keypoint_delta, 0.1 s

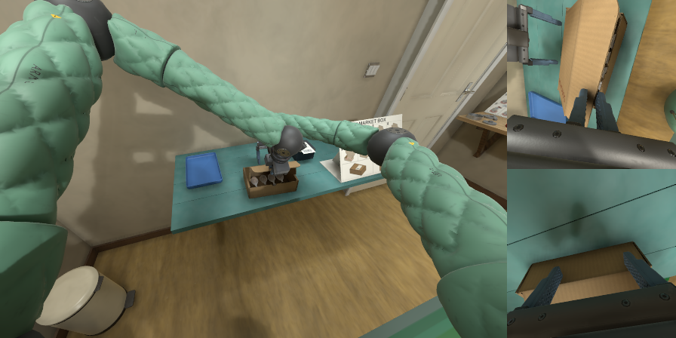R 86 540 728, 7 95 -30, 98 0 21, 100. L 78 431 521, -10 88 46, 19 47 -86, 15. Base. Head 4 39. Camera 616, 0 64 77, 100 0 0

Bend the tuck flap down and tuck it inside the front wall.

R494506483500500500500500500 L501500499498497505500501497 B500500500
